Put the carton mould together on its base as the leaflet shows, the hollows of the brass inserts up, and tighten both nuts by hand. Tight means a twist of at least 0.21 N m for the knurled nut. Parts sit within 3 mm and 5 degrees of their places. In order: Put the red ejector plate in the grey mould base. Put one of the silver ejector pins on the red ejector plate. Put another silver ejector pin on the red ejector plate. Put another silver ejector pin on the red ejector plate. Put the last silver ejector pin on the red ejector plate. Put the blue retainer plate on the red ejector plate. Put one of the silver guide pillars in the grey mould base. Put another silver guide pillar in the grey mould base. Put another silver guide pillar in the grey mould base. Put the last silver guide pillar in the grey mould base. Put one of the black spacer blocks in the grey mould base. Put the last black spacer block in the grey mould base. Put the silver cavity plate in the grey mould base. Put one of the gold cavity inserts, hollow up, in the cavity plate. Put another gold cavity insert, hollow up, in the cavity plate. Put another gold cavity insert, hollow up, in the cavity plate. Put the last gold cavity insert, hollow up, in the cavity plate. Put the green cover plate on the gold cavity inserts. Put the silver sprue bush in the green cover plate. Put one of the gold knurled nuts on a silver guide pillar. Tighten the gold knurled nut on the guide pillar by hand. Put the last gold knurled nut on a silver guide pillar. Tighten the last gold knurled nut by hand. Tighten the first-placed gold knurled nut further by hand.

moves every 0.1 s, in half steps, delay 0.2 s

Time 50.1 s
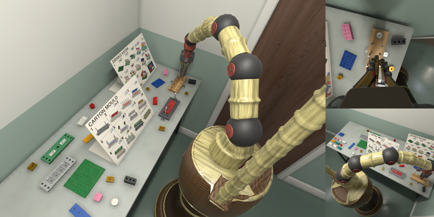C549 R561716527500600501598500480005e575586441

R465490399
R464494396
R462496396
R464498396
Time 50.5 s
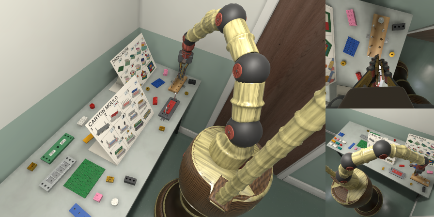C549 R555709509501600501598500479005e572573429

R464498396
R465502399
R469522408
R474546422
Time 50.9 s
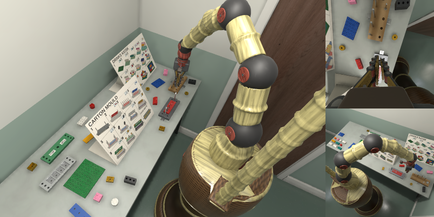C549 R547709487501600501598500479005e569564417

R482570448
R490580475
R499568489
R501546496
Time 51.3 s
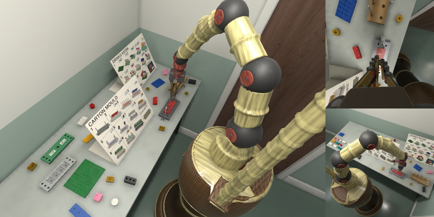C549 R541719471501600500598499479005e564565414

R502518499
hold
hold
hold
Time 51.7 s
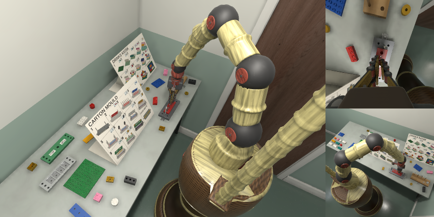C549 R541730471500600499598499480005e562572419

R499502498
R499508498
R500508498
R500502498
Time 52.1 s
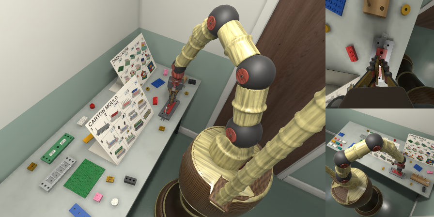C549 R541730470500600500598500480005e562572419

R501500496
R501502496
R501504496
R500504498
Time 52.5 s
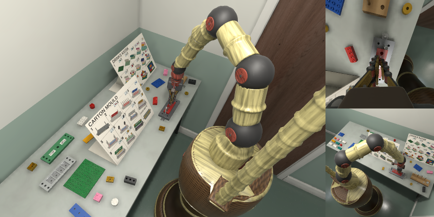C549 R540732470500600500598500479005e561573420

hold
hold
R501498496500500500510
hold
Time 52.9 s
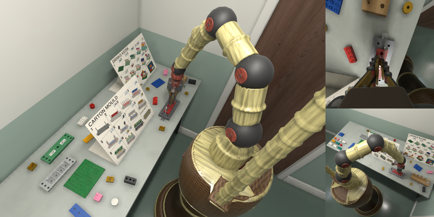C549 R540733470500600500598500480005e561574420

hold
hold
hold
hold
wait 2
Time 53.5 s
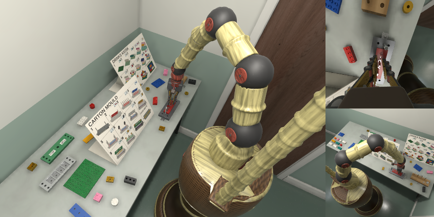C549 R541734470500600500598499480016e561574420

R500474500
R501450502
R505422512502498500500
R511410521500496500500
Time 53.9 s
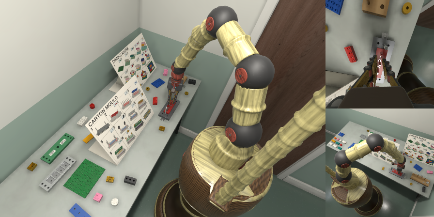C549 R540729471500600500598500480016e562571418

R519418548500496500500
R526442568498496500500
R534468589498496500500
R538488598500496500500
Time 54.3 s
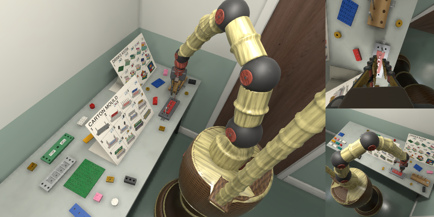C549 R544714478500600500598500482016e566564414

R540496598502496499500
R540496596502496499500
R538494596502496499500
R538496596502496500500
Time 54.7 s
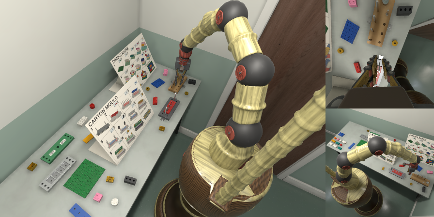C549 R551712499500600499599500485016e570569424

R540496598502494500500
R540498596
R538506596502496499500
R534518587502496499500
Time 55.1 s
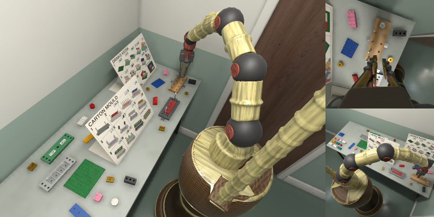C549 R560712521500600499599500489016e574579436

R527542566504496499500
R518560546504496501500
R509558521
R503542505
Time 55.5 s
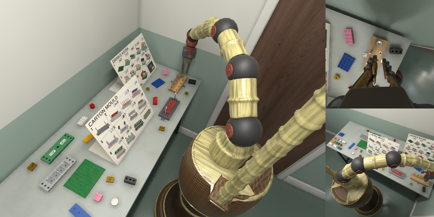C549 R566719538500600499600499491016e577594447

R500518498
R499502496502500499500
hold
R499498496
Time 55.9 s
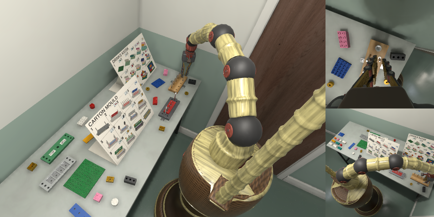C549 R567727540500600500600500492016e578602451

hold
hold
R501518496
R501538496
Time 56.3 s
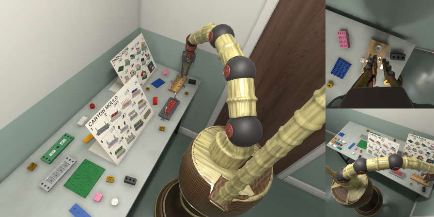C549 R567727540501600500600499492016e578602450

R501542496
R500528500
R501514496
hold
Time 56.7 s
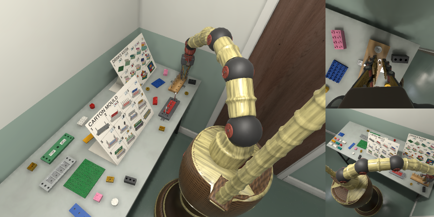C549 R567735540501600500600499492016e577607452

hold
R501494496500500500484
R500496498
hold
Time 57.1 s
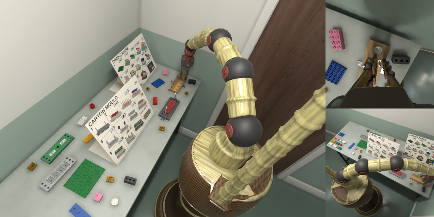C549 R567736540501600500600499492016e577608452

hold
hold
hold
hold
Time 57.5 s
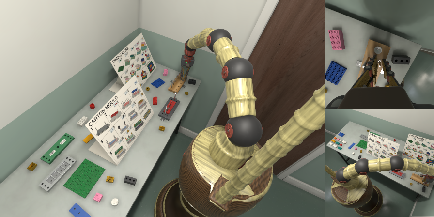C549 R567736540501600500600499492012e577608452

hold
hold
hold
hold
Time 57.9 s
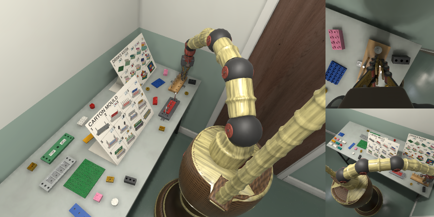C549 R567736540501600500600499492005e577608452

hold
R499474496
R499448496
R500418498
R501404496
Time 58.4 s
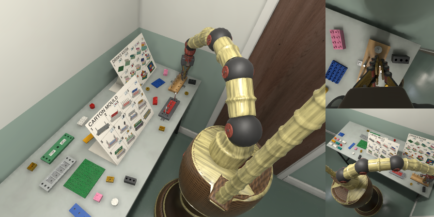C549 R567733540501600500600499492005e577607452

R500404498
R499418494
R494442482
R487464462500502500500
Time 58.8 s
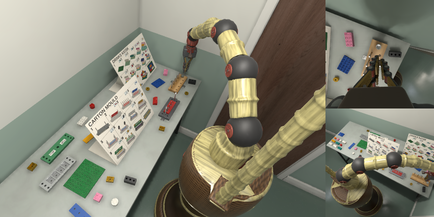C549 R567715540501600501600499492005e578596448

R475480432500504500500
R469486410500504500500
R465490399498506500500
R463494398498506501500
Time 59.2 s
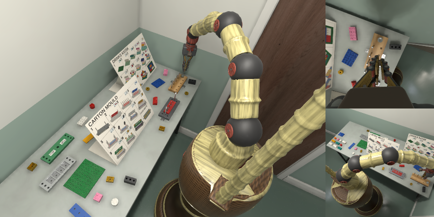C549 R563708530501600501600500490005e577585442

R465496401498506501500
R465498399498506500500
R463498398498506500500
R463498398498506501500
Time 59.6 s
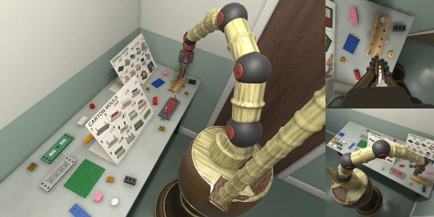C549 R556708509500600501599500486005e573573430

R463500398498504501500
R466508403498504500500
R472530421498506500500
R481552444
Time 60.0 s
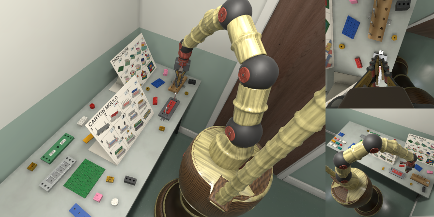C549 R547709487501600501598500482005e570564418

R491574469
R497580489
R501566496
R500542498
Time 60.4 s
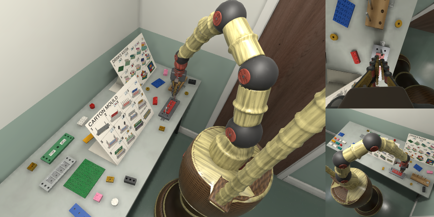C549 R544722477501600499598499480005e566567417

R501516496
hold
R500494498
hold
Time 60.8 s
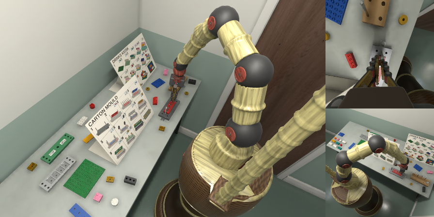C549 R544730477501600500598499480005e564574422

hold
hold
R501502496
R501506496
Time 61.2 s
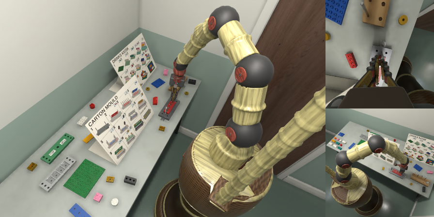C549 R544730477501600500598499480005e564574422

R501506496502500500500
R500502498
R500502498
R500502498
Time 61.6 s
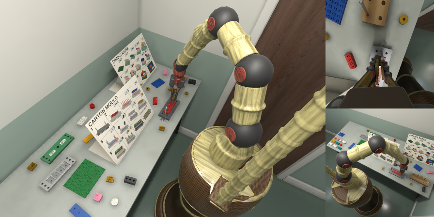C549 R544732477500600500598500480005e563575423

R501504496
R501504496
hold
hold
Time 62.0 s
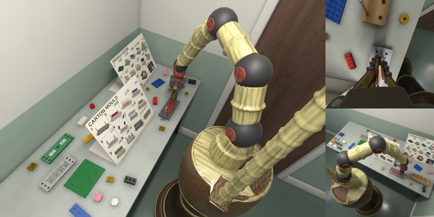C549 R544733477500600500598500480005e563575423

hold
hold
R500498498500502500510
hold
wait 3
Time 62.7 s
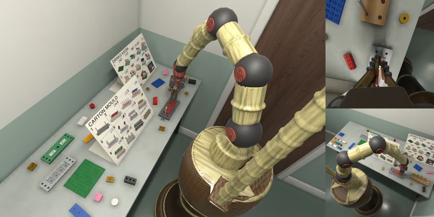C549 R544733477500600500598500479004e563576424

hold
hold
hold
hold
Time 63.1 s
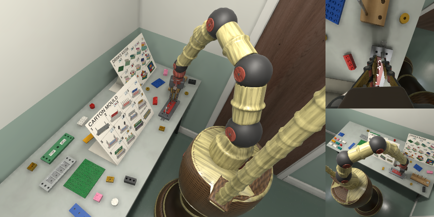C549 R544734477500600500598500479016e563576424

hold
R500474498
R499450496500498500500
R490434481
R480436462500496500536
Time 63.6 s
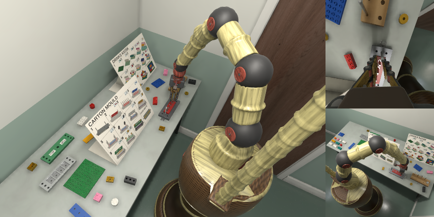C549 R544730477500600500598500479016e563575423

R464446438500490500500
R448458417500484500500
R440470407498482500500
R441476405498482500500
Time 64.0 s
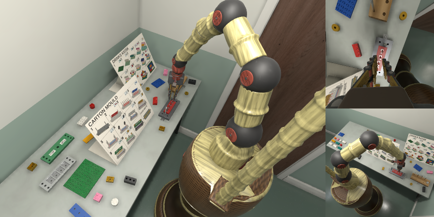C549 R538718468500600501599500485016e563565413

R441482403498480500500
R442486401498480501500
R442488401498482501500
R442490401498482501500
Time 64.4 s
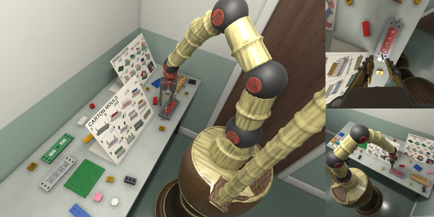C549 R525714447501600501600499499043e558558400

R440492401498482501500
R439492403498482501500
R439494403498482501500
R439494405498482501500
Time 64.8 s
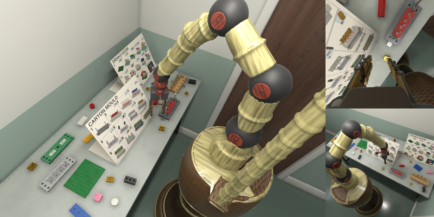C549 R513712426501600501599499512052e553555388

R441496403498482501500
R441496403498482501500
R441496403498482501500
R439496405498482501500
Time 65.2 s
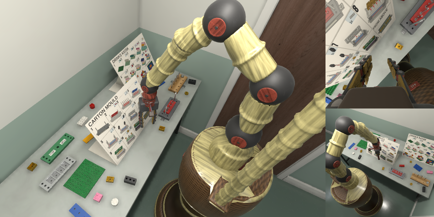C549 R498712403501600501596498527052e546553375

R441498405497482503500
R441500403497480503500
R441500403498480501500
R439500403498482501500
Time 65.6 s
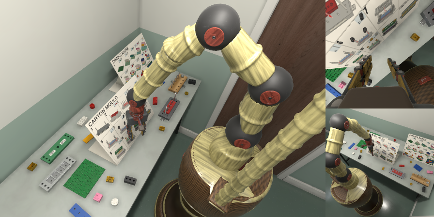C549 R487712385501600501592499538052e541554367

R441502403498482501500
R441502405496482501500
R441504405496482501500
R441504405498482501500
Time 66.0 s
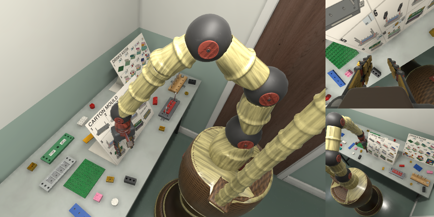C549 R474712364501600502586498551052e534556357

R441506403498482501500
R441510403498482501500
R441514403498482501500
R441516405498482501500
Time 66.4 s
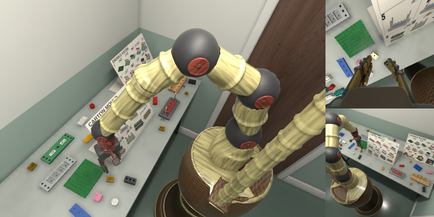C549 R461714344501600501579498562052e526561347

R441518405498480501500
R442522408498480501500
R444530408498482501500
R448540411498482501500
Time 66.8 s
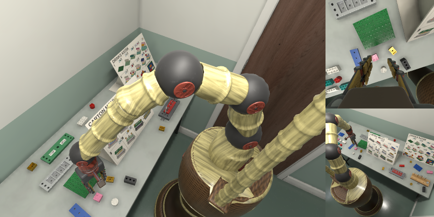C549 R448718323501600501569498572052e517568337

R452554420497484503500
R460564435497486503500
R475562459
R488548481
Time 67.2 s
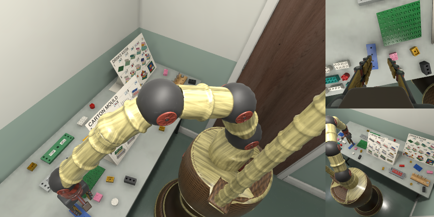C549 R437728305501600501560499580052e508581326

R497526495
R502506500500500502500
hold
hold
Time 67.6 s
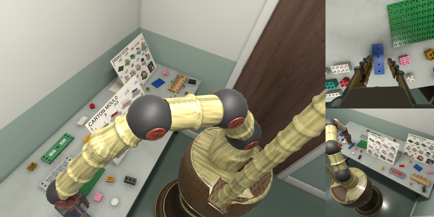C549 R434737301501600500558499581052e503590322

hold
hold
R503498503
hold
hold
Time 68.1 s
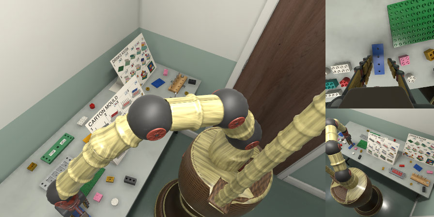C549 R434737301500600500558499582052e503590322

hold
R503506495500496500500
R503514486
R505520489
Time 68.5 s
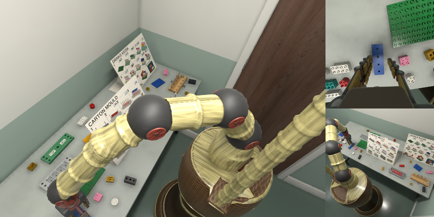C549 R434738301500600500558500582052e503590322

R503518497500498502500
R504510501
hold
hold
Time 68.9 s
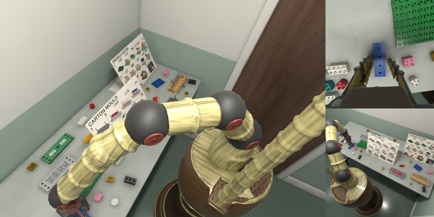C549 R435742300500600500556500583052e502594321

R504496501500500500460
R502496500500500500460
R502496500500500500460
hold
R504496501500500500460
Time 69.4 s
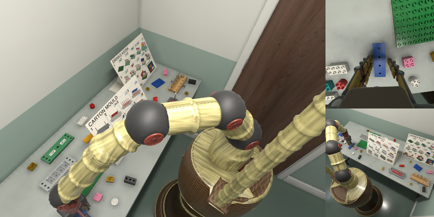C549 R435742300500600500556500583052e502594321

R502496500500500500460
R502496500500500500490
R502496500500500500490
R504496501500500500490
